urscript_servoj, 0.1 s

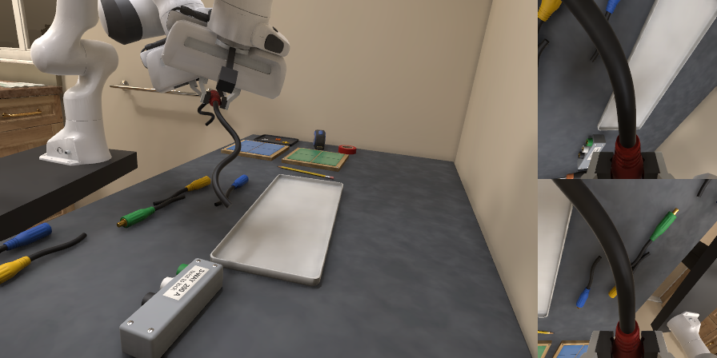R joints 7 30 16 81 7 84 -88, 657 -103 233, -32 15 -93, -91 -33 26, 21. L joints 28 16 7 111 -20 30 -22, 627 -26 233, 42 -12 -90, 87 32 36, 21. Camera 848 -713 307, -14 94 -32, 99 16 5
servoj([0.1177, 0.5321, 0.2795, 1.4132, 0.1213, 1.4687, -1.5372]) # right
rq_move(189) # right
servoj([0.4965, 0.2820, 0.1186, 1.9368, -0.3532, 0.5245, -0.3922]) # left
rq_move(190) # left

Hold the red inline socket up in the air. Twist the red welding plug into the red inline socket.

servoj([0.1165, 0.5276, 0.2798, 1.4197, 0.1254, 1.4635, -1.5352]) # right
rq_move(255) # right
servoj([0.6009, 0.2711, 0.0081, 1.9731, -0.6413, 0.4506, -0.1605]) # left
rq_move(255) # left
